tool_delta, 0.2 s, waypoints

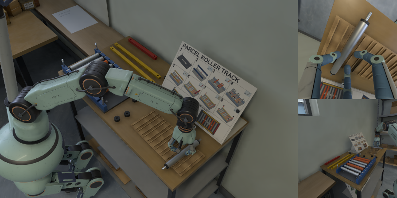R 141 1057 660, 0 100 -1, -64 1 77, 40, tips 0 -28 147, 24 14 147, -24 14 146. Base. Camera 1108, 0 75 66, 100 0 0

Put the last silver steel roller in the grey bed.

R500501524500500500501t500500500i500501500m500500500 B500500500
